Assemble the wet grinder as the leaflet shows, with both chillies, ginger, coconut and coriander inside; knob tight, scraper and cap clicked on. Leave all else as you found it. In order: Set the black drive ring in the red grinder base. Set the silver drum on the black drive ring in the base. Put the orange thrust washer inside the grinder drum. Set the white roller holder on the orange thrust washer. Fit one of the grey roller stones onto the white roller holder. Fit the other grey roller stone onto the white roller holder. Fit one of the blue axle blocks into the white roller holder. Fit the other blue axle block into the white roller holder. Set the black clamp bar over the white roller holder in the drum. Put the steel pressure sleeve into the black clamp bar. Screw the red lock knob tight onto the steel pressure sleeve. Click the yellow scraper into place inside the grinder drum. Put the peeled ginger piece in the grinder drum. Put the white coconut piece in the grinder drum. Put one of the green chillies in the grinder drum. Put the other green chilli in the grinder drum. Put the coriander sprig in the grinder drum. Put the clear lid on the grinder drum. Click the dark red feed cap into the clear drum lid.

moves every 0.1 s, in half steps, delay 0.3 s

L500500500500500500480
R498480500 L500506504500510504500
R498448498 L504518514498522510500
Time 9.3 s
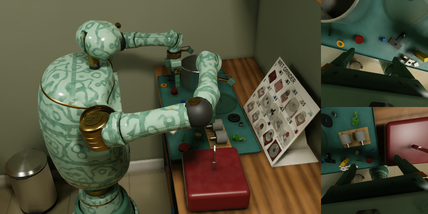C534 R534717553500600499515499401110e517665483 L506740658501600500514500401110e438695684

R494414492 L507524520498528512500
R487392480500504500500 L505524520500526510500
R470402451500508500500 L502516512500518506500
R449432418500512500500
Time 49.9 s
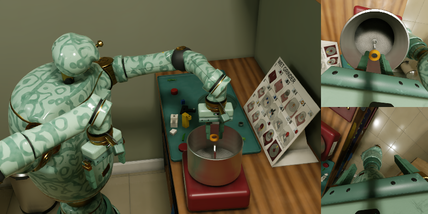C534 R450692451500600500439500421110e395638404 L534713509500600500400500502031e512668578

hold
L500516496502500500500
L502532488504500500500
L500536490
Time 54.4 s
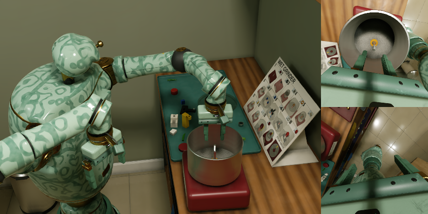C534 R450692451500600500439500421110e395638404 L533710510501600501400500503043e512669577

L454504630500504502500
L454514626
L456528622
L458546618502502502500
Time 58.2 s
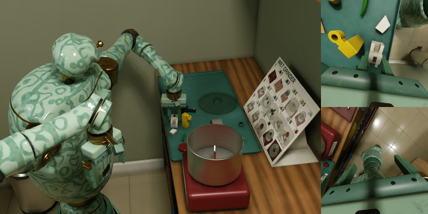C534 R450692451500600500439500421110e395638404 L502765611500600500401500510031e455682659

L516392451
L529410419500498502500
L538424399
L542432390500496500500
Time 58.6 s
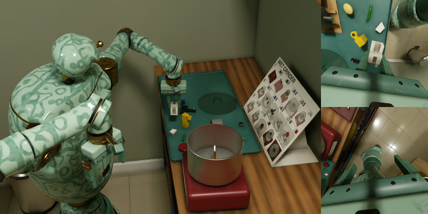C534 R450692451500600500439500421110e395638404 L503743608501600500401501510031e451681660

L540434389500496500500e624492432
L540432389500496500500e615480422
L540432391e603470414
L540434391500496500500
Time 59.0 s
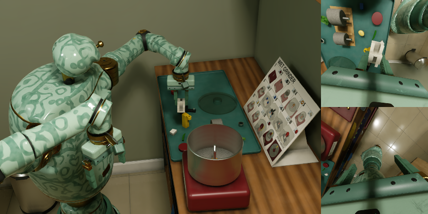C534 R450692451500600500439500421110e395638405 L511728587500600500400500508031e472681652

L540434389
L538436389500496498500
L540444387498496498500
L542458384498496498500
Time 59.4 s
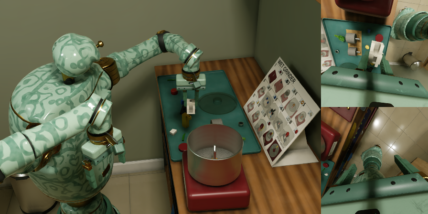C534 R450692451500600500439500421110e395638405 L519714564499600501400499505031e494675634

L544478380498496498500
L546492376498496498500
L546500376498496498500
L546504378498496498500
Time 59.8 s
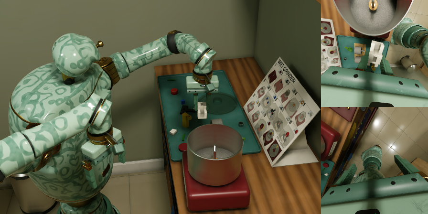C534 R450692451500600500439500421110e395638405 L528703539499600501400499502031e506666610

L540514395498496498500
L531526417
L518538453498498496500
L508542486
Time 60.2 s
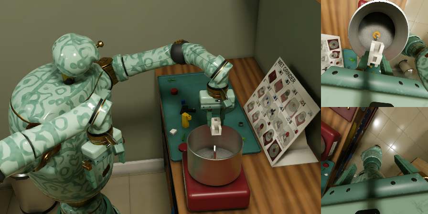C534 R450692451500600500439500421110e395638405 L537703513498600501400498499031e511664583

L502528502
L500510504
hold
hold
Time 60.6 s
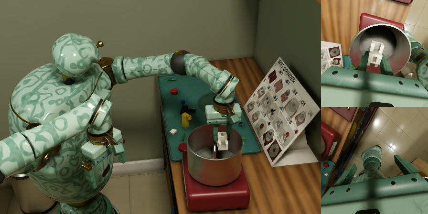C534 R450692451500600500439500421110e395638404 L540711505500600500400500498031e511668570

hold
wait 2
L486502508
L475506515
L475506517
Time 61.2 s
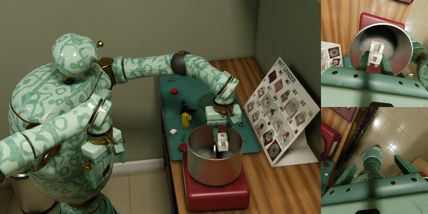C534 R450692451500600500439500421110e395638404 L540711505500600500400500498031e511669571

L478504513500500500500
L486500506
hold
hold
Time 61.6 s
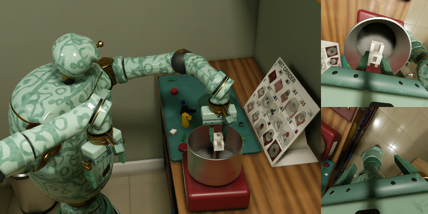C534 R450692451500600500439500421110e395638404 L536712507501600500400501498031e512670575

L500500502
hold
L500504500
L500508500
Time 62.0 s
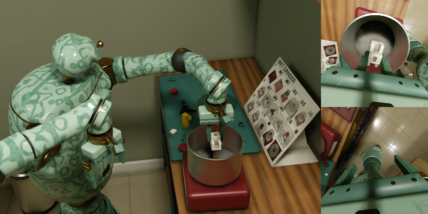C534 R450692451500600500439500421110e395638404 L534712508501600500400501498031e512669577

L500510500
L500510500
L500510500
L500510502
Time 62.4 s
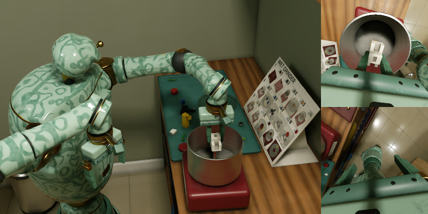C534 R450692451500600500439500421110e395638404 L535714508500600500400500498031e512670577

L500510502
L500510500
L500510500
L500510500
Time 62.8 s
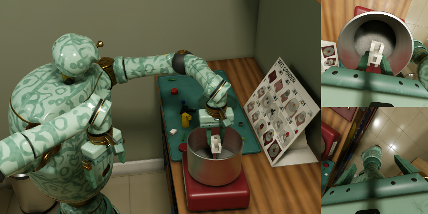C534 R450692451500600500439500421110e395638404 L535716508500600500400500498031e512672577

L500510502
L500512502
L500512500
L500510500
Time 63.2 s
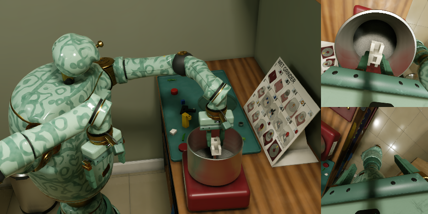C534 R450692451500600500439500421110e395638404 L535719508500600500400500498031e512673577

hold
L500502502
hold
hold
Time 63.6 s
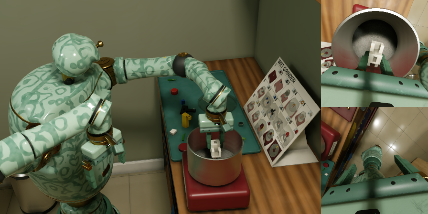C534 R450692451500600500439500421110e395638404 L535721508500600500400500498031e513675577

L500520502e502522498
L500542502
L500550502
L500542502
L500532502
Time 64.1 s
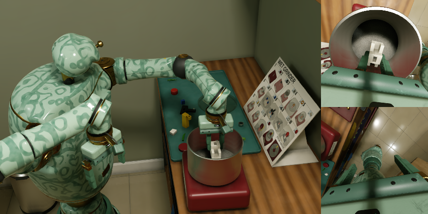C534 R450692451500600500439500421110e395638404 L535724508500600499400500498031e513677577

L500522502
L500510502
L500504502
hold
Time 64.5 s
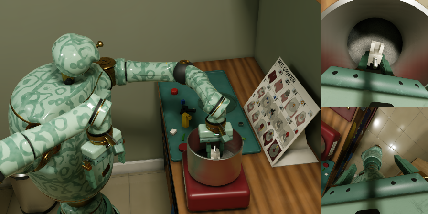C534 R450692451500600500439500421110e395638404 L534732508500600499400500498031e513683578

hold
L500500500
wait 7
L500500500500500500512
hold
hold
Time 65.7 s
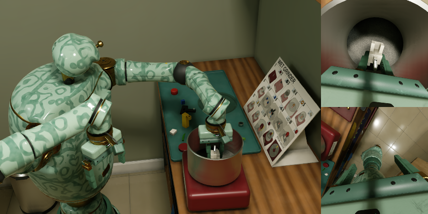C534 R450692451500600500439500421110e395638404 L534732508501600500400501498031e513683578

hold
L498492500
L498468502
L500438502
L500406502
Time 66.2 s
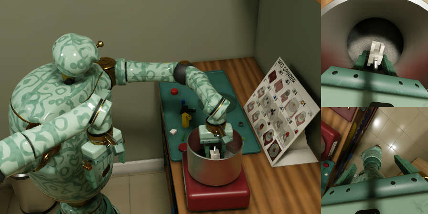C534 R450692451500600500439500421110e395638404 L535733508501600500400501498043e513684578

L498392506500496500500
L499406526498482500500
L502434552496466500500
L507468582492450498500
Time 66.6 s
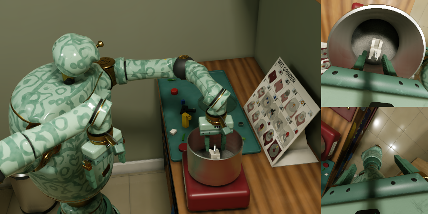C534 R450692451500600500439500421110e395638404 L535721508501600500400501498043e513676577

L511490600490438498535
L516500608492432498500
L518500611492430496500
L520502615494432494500
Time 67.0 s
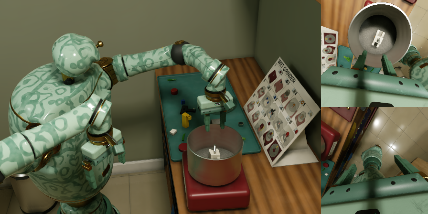C534 R450692451500600500439500421110e395638404 L535706518502600496403501475043e511665588

L522508615494434494500
L522534611494438494500
L522560605496444494500
L522574601498448494500
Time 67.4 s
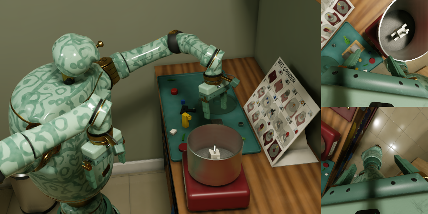C534 R450692451500600500439501421110e395638404 L540706541509599492427501432078e506665611

L519578599500450494500
L516580602500450494500
L515576600500452492500
L513572594500456492500
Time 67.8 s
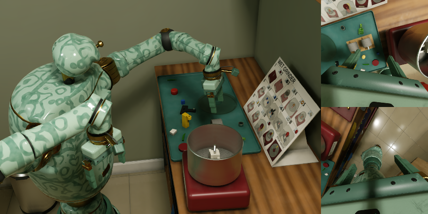C534 R450692451500600500439500421110e395638404 L545717564516598493461500408078e497671629

L511566582500464494500
L506554552500478496500
L503540524500490498500
L500522508
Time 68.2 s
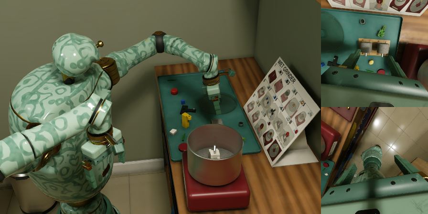C534 R450692451500600500439500421110e395638404 L549733584523597499496500400078e488679640

hold
hold
hold
hold
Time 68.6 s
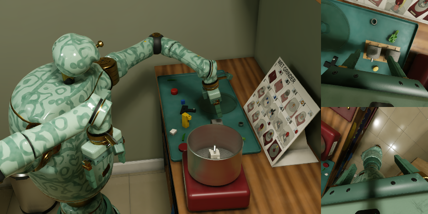C534 R450692451500600500439500421110e395638404 L550742592524597501506500400078e485682643

L498522498500498500494
L498546496
L498560498
L498562500
L498558500
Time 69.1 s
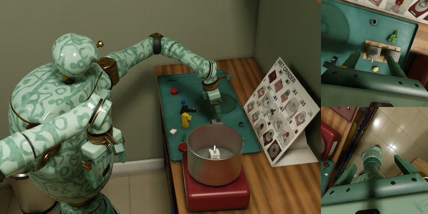C534 R450692451500600500439500421110e395638404 L550744592524597501507500400072e485682643

L498550500
L498538500
L498526500
L498514500
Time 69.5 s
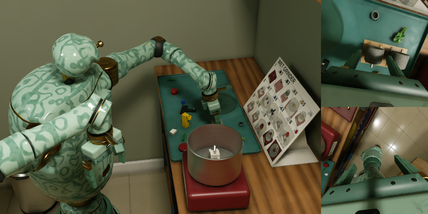C534 R450692451500600500439500421110e395638404 L549757591524597501507500400072e487686641

hold
hold
L500498502500500500476
hold
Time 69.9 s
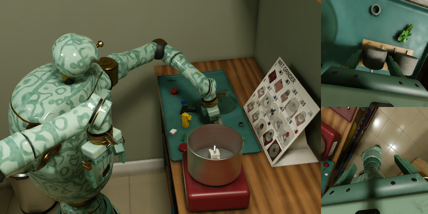C534 R450692451500600500439500421110e395638404 L549763591524597501507500400072e488687640

L500498500
hold
hold
hold
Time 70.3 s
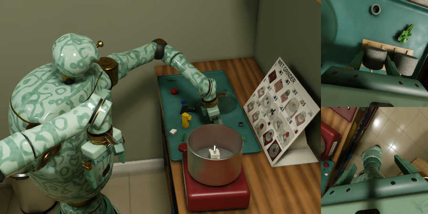C534 R450692451500600500439500421110e395638404 L549763591524597501507500400057e488687640

L500468500
L500434498
L500400488500504500500
L497382474500510500500
L498384446500524500500
L499396420500536500500e533466469
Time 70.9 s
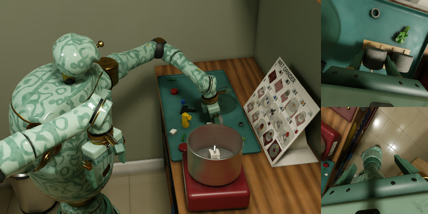C534 R450692451500600500439500421110e395638404 L549757591524597501507500400057e487686641

L499404402500542500500
L496404398500544500500
L492406398500544500500
L492408398498544500500
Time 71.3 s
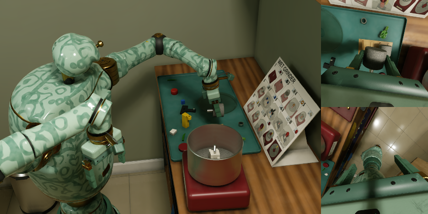C534 R450692451500600500439500421110e395638404 L549735581524597498491500400057e489680639

L490410398498546500500
L488416396500546498500
L486438388500550498500
L484462376500556500500
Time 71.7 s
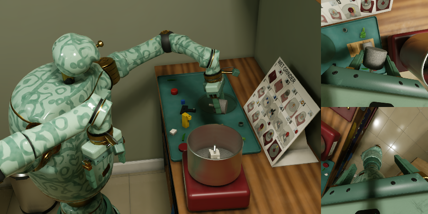C534 R450692451500600500439500421110e395638405 L548716560522597490461500408057e499672627

L479482371498560500500
L475490369498562500500
L473494371498564498500
L471496371498564498500
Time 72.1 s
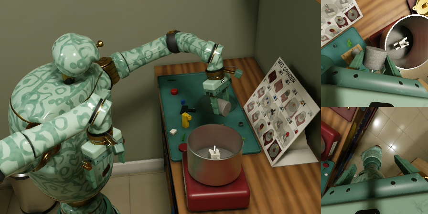C534 R450692451500600500439500421110e395638404 L545703536517597484430500429057e507666610

L472498377498562498500
L474500391498556500500
L481512427498538500500
L491522462498520498500
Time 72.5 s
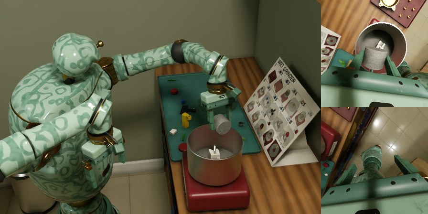C534 R450692451500600500439500421110e395638404 L539702509507597478405500468057e512667587

L498516488498508498500
L500504500
hold
hold
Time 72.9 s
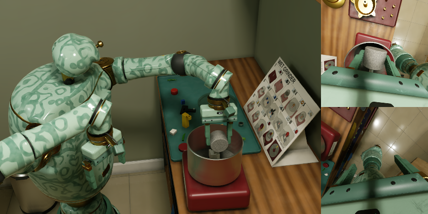C534 R450692451500600500439500421110e395638404 L535704492500597476400499497057e511670571

hold
hold
L498498502
L498498502
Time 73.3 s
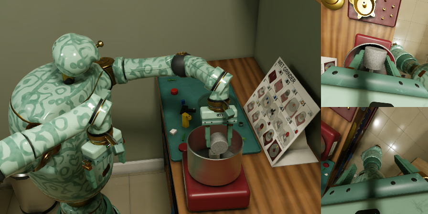C534 R450692451500600500439500421110e395638404 L535705491500597476400500498057e511671571

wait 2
L498522502502500500500
L498550500502498500500
L500566500502498500500
L500566500
L498566502
